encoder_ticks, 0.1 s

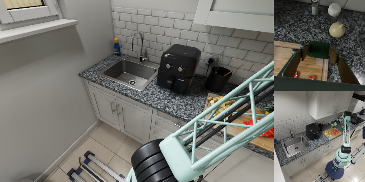R joints 128 47 95 47 23 -80, -477 -818 962, 0 -46 -89, -100 -1 0, 79. Torso joints 166. Base. Camera 24 138 1605, 40 -65 -65, -85 -53 0
3499,2585,3124,2587,2308,1140,79,166,0,0,2048

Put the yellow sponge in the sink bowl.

3508,2584,3154,2813,2293,913,78,166,0,0,2048
